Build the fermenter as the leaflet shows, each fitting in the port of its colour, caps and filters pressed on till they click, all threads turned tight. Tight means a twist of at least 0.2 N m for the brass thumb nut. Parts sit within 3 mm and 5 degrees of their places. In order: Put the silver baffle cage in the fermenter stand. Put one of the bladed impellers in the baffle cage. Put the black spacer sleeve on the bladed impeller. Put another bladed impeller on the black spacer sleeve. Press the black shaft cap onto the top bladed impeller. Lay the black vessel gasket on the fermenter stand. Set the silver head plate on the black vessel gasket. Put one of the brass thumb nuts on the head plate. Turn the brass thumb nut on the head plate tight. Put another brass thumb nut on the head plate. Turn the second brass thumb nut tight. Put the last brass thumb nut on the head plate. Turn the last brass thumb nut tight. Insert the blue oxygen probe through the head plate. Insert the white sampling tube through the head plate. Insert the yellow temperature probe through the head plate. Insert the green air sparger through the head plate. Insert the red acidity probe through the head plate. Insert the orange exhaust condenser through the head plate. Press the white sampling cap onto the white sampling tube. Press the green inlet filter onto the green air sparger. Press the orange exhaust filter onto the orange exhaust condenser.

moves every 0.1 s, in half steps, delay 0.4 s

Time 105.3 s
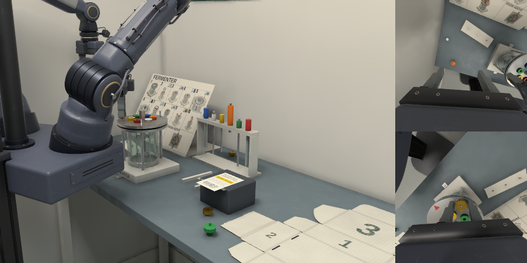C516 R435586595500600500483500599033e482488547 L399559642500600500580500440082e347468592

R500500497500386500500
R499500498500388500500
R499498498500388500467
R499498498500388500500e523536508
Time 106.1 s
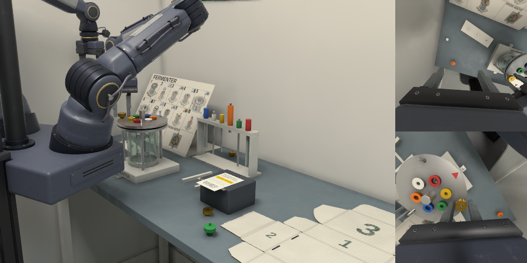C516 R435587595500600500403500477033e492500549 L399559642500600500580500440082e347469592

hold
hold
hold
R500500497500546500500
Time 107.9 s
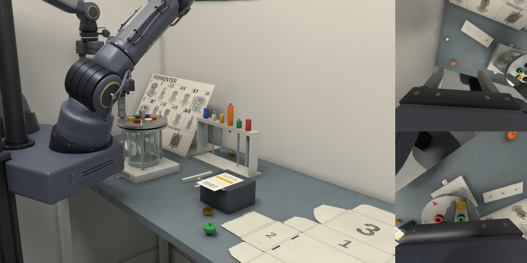C516 R435587595500600500484500599025e483489547 L399559642500600500580500440082e347468592

R500500497500612500500
R500500497500614500500e473482497
R500500497500612500500
R500500497500612500500
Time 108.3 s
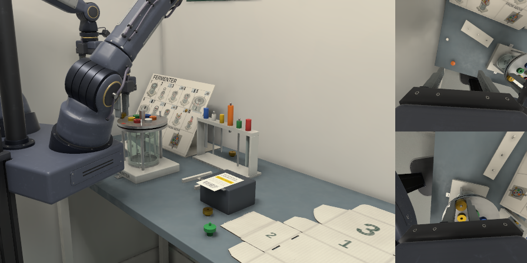C516 R435587595500600500561500580025e478484546 L399559642500600500580500440082e347468592

R500500497500612500500
R500500497500614500500
R500500497500612500500
R500500497500610500500
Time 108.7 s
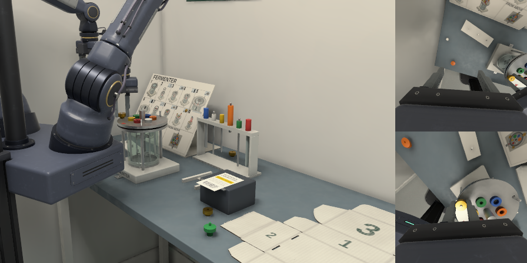C516 R435587595500600500600500510025e471479545 L399559642500600500580500440082e347468592

R500500497500612500500e473490500
R500500497500612500500
R500500497500612500510
R500500497500614500507
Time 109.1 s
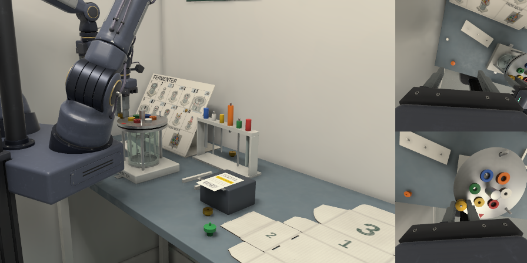C516 R435587595500600501575500434025e464475544 L399559642500600500580500440082e347468592

R500500497500604500500
R500500497500568500500
R500500497500526500500
hold
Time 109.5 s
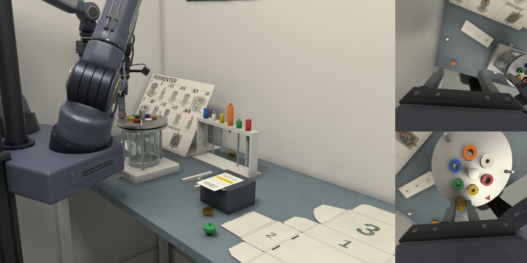C516 R435587595500600500503500400025e457473544 L399559642500600500580500440082e347468592

R499498498500492500500
R499498498500454500500
R499500498500412500500
R502500499500392500500e540514504
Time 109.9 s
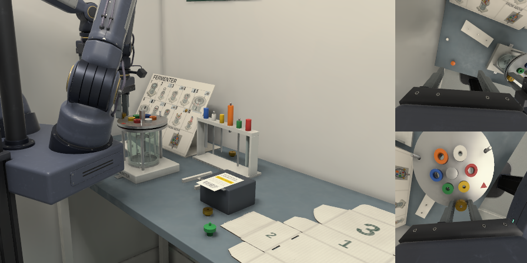C516 R435587595500600500463500407032e452471544 L399559642500600500580500440082e347468592

R500498497500388500500
R500498497500388500500
R499500498500384500500
R499500498500386500500
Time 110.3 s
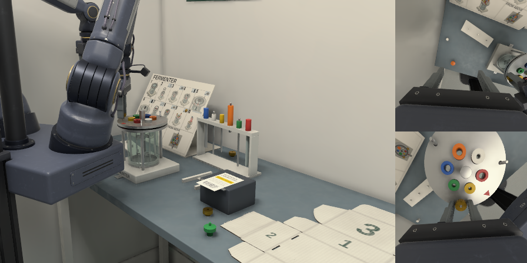C516 R435587595500600500505500400032e455472544 L399559642500600500580500440082e347468592

R499498498500388500500
R499500498500388500500e540522504
R500500497500388500500
R500500497500388500500
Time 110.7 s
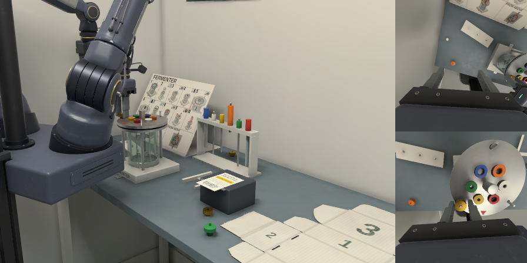C516 R435587595500600500577500436032e463475544 L399559642500600500580500440082e347468592

R499498498500386500500
R499498498500386500500
R499498498500386500500
R500500497500386500500e535528507
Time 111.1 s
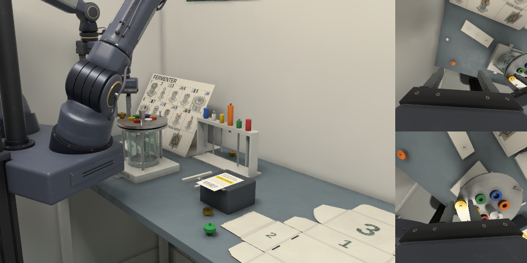C516 R435587595500600500599500512032e470479545 L399559642500600500580500440082e347469592

R499500498500388500500
R499500498500388500500
R499500498500388500500
R500500497500386500500
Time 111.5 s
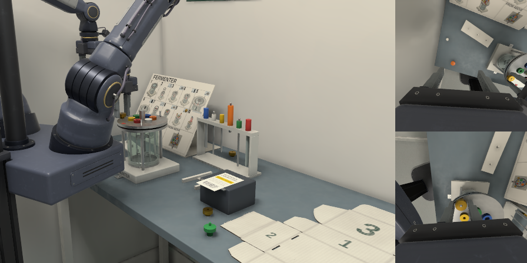C516 R435587595500600500558500581032e476483546 L399559642500600500580500440082e347469592

R500498497500390500500e529532506
R500498497500386500500
R499500498500386500500
R499500498500386500500
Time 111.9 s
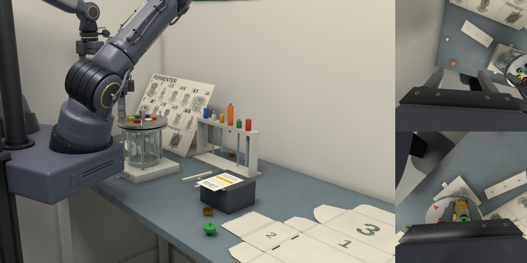C516 R435587595500600500481500598032e483489547 L399559642500600500580500440082e347469592

R499500498500386500500e525534507
R499498498500386500500
R499498498500386500468
R499498498501388502500e522534507
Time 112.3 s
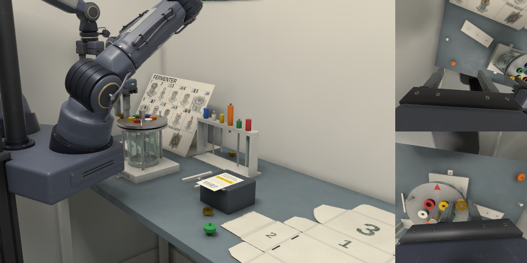C516 R435587595500600500415501553032e488495548 L399559642500600500580500440082e347469592

R499500498501392502500
R500500497500434500500
hold
R500498497500496500500
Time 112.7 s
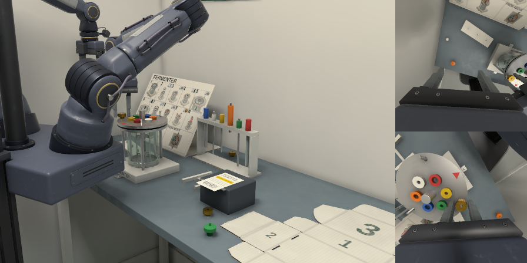C516 R435587595501600500404500473032e492501550 L399559642500600500580500440082e347469592

hold
hold
hold
R500498497499546498500
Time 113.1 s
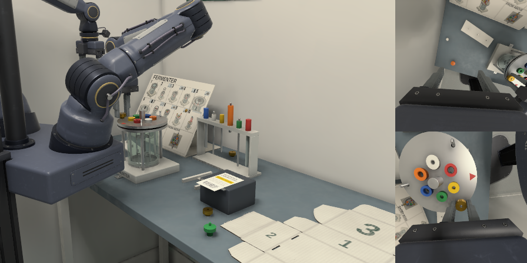C516 R435587595500600500422500437026e495506550 L399559642500600500580500440082e347468592

R500498497499592498500e486478498
R500498497500610500500
R500498497500614500500
R500498497500614500500
R500498497499614498500e478472496
R502498499499614498500
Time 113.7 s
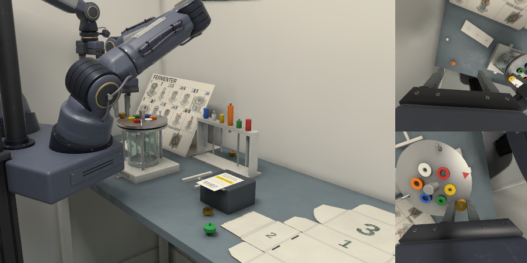C516 R435587595500600500406500465026e494503550 L399559642500600500580500440082e347468592

R502498499500614500500
R502498499499614498500
R502498499499614498500e476472497
R500498497499614498500
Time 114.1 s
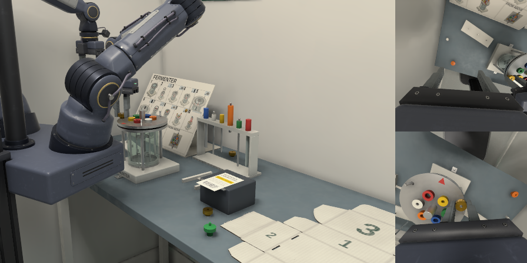C516 R435587595500600500410500544026e489496548 L399559642500600500580500440082e347469592

R500498497499614498500
R500498497499614498500
R500498497499612498500
R500498497499614498500e473480497
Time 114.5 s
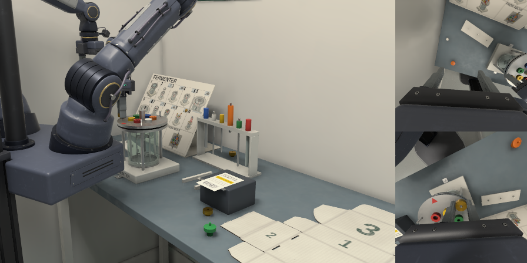C516 R435587595499600500472500596026e484490547 L399559642500600500580500440082e347469592

R500498497500612500500
R500498497500614500500
R500498497500612500500
R500500497500614500500
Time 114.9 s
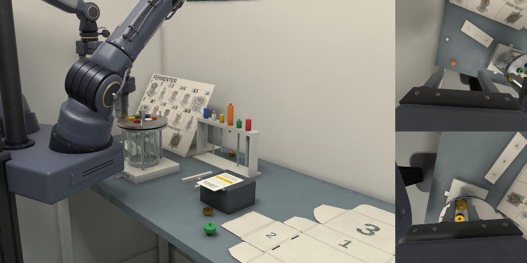C516 R435587595499600500551500586026e478484546 L399559642500600500580500440082e347468592

R500500497500616500500
R500500497500612500500
R500498497500614500500e473486500
R500498497500612500500
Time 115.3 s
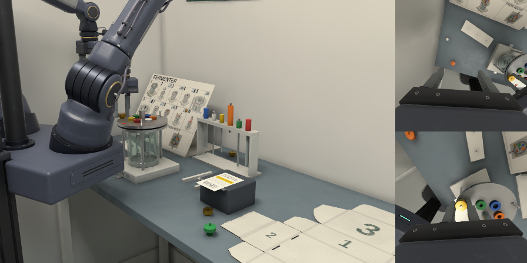C516 R435587595500600500598500522026e472480545 L399559642500600500580500440082e347469592

R500500497500614500500
R500500497500614500500
R500500497500614500510
R500500497500614500507
